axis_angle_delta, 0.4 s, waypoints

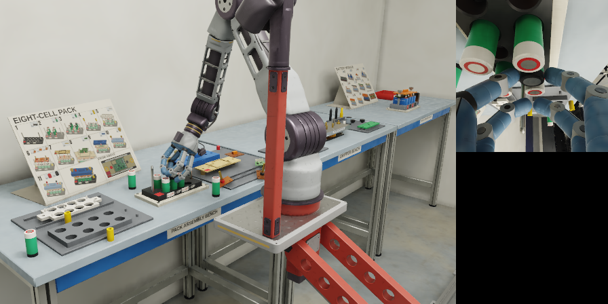R 680 88 938, 5 61 -79, -100 8 0, 26, tips 19 -21 147, 18 21 147, -18 9 143, -18 -8 143. Base. Camera -374 989 1430, 64 -72 -29, -74 -67 1

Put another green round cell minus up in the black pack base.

position: 0.0 0.0 0.6; rotation: 0.03 -1.00 0.00 0.3; gripper: 3.0; thumb: 0.0 -0.2 0.0; index: 0.0 0.2 0.0; middle: 0.0 1.2 0.3; ring: 0.0 -1.2 0.3
